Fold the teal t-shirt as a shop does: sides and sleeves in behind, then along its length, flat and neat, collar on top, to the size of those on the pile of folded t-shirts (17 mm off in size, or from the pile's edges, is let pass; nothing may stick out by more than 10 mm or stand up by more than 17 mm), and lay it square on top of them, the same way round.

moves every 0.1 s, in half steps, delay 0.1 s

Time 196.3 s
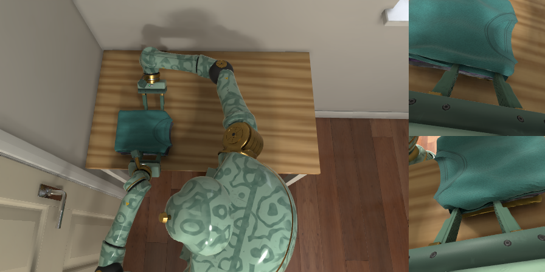C572 R437789373498571429400500503058e507744391 L438789326503571571600500496061e418755217

R500500492 L500500508
R500500492 L503500509
L503500506
R500498494500500500503 L500498503
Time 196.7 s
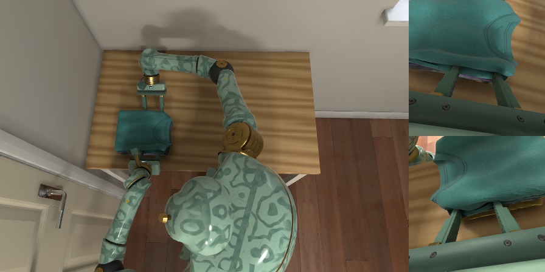C572 R437789371498571429400500503058e508744391 L438789328503571571600500496058e418755219

hold
L500500500500500500503
R501500499500500500497
hold
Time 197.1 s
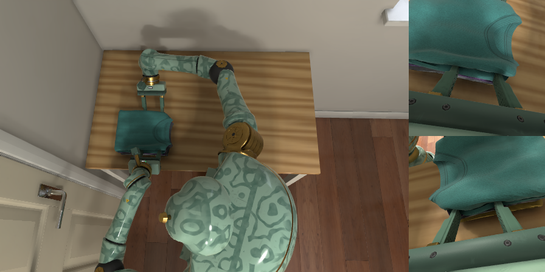C572 R437789371498571429400500503059e508744391 L438789328503571570600500496060e418755220

L503498500500500500497
hold
hold
hold
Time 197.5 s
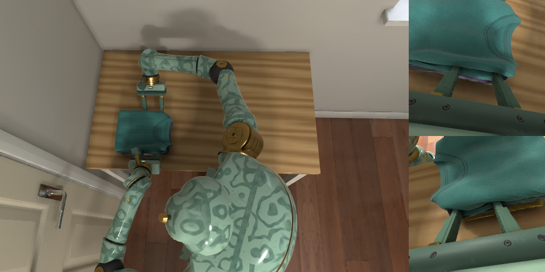C572 R437789371498571429400500503058e508744391 L438789328503571570600500496057e418755220

R501500499500500500503
hold
L500500500500500500503
R500498497 L500498503
